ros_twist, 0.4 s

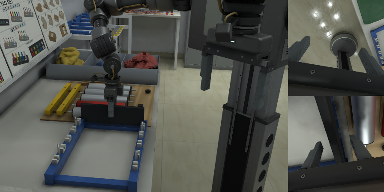R 333 -389 90, 0 0 -100, -74 -67 0, 62. L 565 287 452, 0 0 -100, 0 -100 0, 110. Base. Camera 1097 598 691, -64 -66 -39, -73 68 3

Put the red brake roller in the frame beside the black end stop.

right_twist: {linear: {x: 0.000, y: -0.003, z: 0.018}, angular: {x: 0.00, y: 0.00, z: 0.00}}
right_gripper: {position: 0.062}
left_twist: {linear: {x: 0.000, y: 0.000, z: 0.000}, angular: {x: 0.00, y: 0.00, z: 0.00}}
left_gripper: {position: 0.110}
cmd_vel: {linear: {x: 0.000, y: 0.000}, angular: {z: 0.000}}
